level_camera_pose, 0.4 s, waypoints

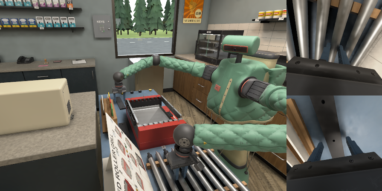R -206 580 1240, 0 100 -1, 94 0 34, 70. L 156 579 477, 0 100 0, -96 0 -27, 24. Base. Camera 613, 0 40 92, 100 0 0
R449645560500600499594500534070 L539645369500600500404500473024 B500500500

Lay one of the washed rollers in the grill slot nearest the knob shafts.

L539617375504600501404504473000
